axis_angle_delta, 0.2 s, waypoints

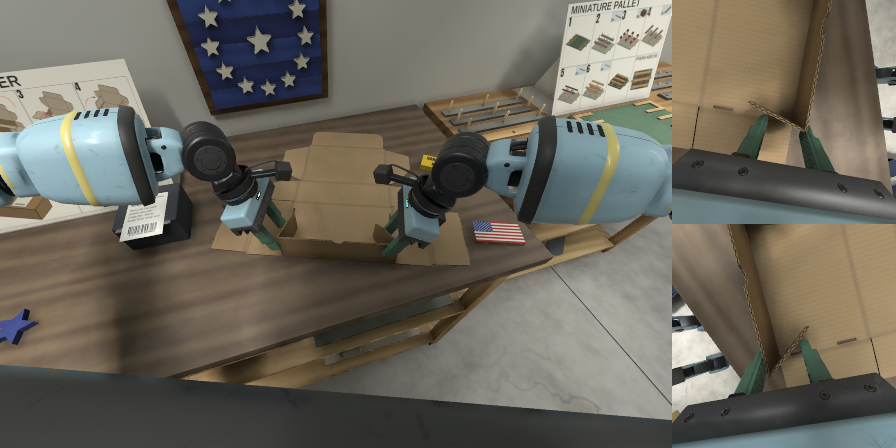R 495 -77 61, 1 33 -94, 100 -5 -1, 44. L 498 147 58, -2 -34 -94, -100 4 0, 45. Base. Head 4 53. Camera 185 5 511, 60 4 -80, 7 -100 0

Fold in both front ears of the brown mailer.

right position: 0.5 -5.0 0.1; rotation: -0.01 0.14 -0.99 3.5; gripper: 4.0
left position: 0.9 5.0 0.1; rotation: 0.12 0.01 0.99 4.0; gripper: 0.5
base: 0.0 0.0 0.0
head: 0.1 0.0
